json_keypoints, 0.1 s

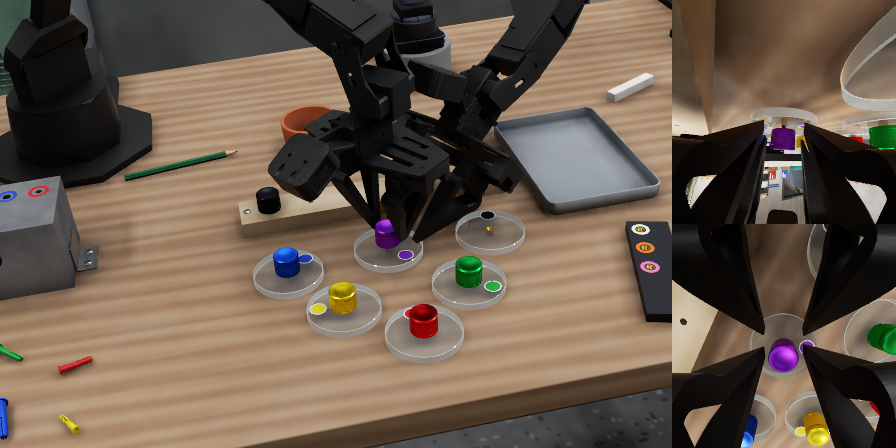R 395 -130 753, -2 5 -100, 83 56 1, 35. L 381 -107 743, 40 -70 -59, 87 49 0, 36. Camera 1090 -263 1258, -81 10 -57, 18 98 -9
{"right": {"points": [397.8, -136.5, 873.3, 372.6, -145.5, 753.1, 417.7, -114.8, 753.8]}, "left": {"points": [333.6, -22.6, 813.9, 405.6, -92.7, 742.5, 356.9, -120.3, 742.5]}}

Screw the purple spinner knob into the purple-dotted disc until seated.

{"right": {"points": [393.4, -128.1, 874.5, 377.5, -150.1, 754.5, 408.5, -105.2, 754.6]}, "left": {"points": [333.8, -22.5, 814.1, 405.8, -92.5, 742.6, 356.8, -120.2, 742.6]}}
